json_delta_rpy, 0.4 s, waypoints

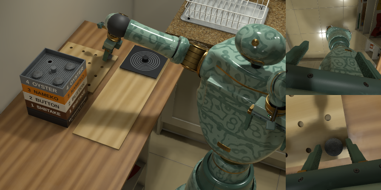R 35 -722 39, 8 -25 -97, -96 -29 0, 56. L 309 162 377, 0 0 -100, 0 -100 0, 110. Base. Camera 1183 330 1327, -57 -41 -71, -62 78 5

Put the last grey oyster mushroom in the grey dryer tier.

{"right": {"position": {"x": -0.1, "y": -0.1, "z": 0.3}, "rotation": {"roll": -0.2, "pitch": 0.0, "yaw": 0.0}, "grip": 0.34}, "left": {"position": {"x": 0.0, "y": 0.2, "z": 0.0}}, "base": {"forward": 0.0, "left": -0.1, "turn_left": 0.0}}
